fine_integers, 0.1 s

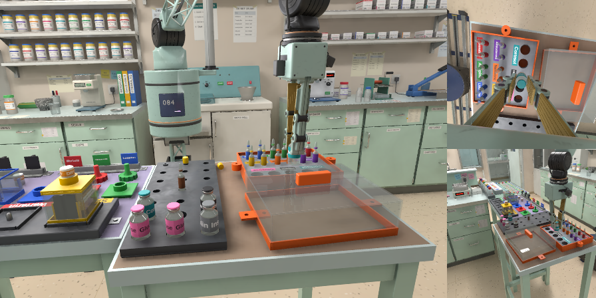R 895 378 109, -1 -2 -100, 100 -1 -1, 31. Base. Camera 1572 137 306, -96 8 -29, 9 100 -3
89498,37848,10931,22301,22036,-261,3057,0,0,0

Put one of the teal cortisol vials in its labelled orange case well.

89466,43396,10579,22309,22069,-21,2597,6,-22,1
